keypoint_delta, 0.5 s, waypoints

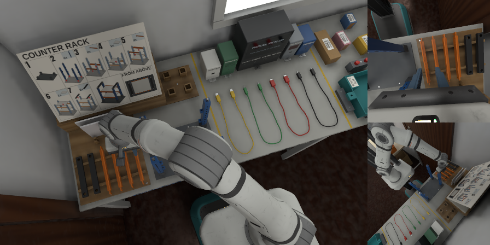R -210 957 201, 1 98 -17, -98 -3 -21, 34. Camera 1894, -1 95 32, 100 1 0

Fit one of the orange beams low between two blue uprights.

R506602499506499513508502505
